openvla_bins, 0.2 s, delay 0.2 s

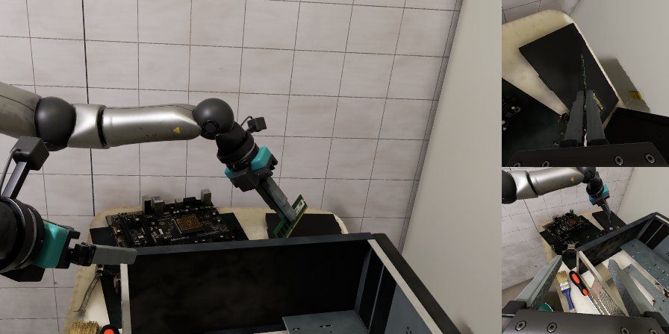R -185 92 677, 28 18 94, 91 26 -32, 80. L 66 86 1038, 56 72 40, 77 -28 -58, 2. Camera 636, 8 -89 -45

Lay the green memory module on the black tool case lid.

128 128 128 128 128 128 255 142 139 131 118 120 107 0
